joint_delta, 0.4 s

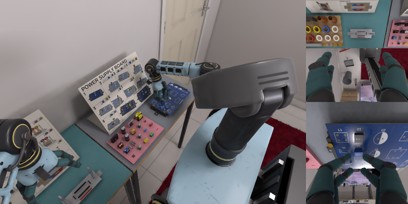R joints 70 53 -79 73 -93 105 -72, 451 -376 65, -41 -2 -91, 2 -100 2, 25, tips 18 -21 131, 19 21 131, -19 17 129, -19 -17 129. L joints 126 69 -99 116 -67 107 -41, 384 281 319, 0 0 -100, 0 -100 0, 112, tips 19 66 131, 19 -66 131, -19 -66 131, -19 66 131. Torso joints 679. Base. Camera 70 247 814, 41 -55 -73, -79 -61 2

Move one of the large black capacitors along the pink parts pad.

R529453493581548520639504t500498500i500502500m500506501r500494501 L500500500499500500500500 B500500500
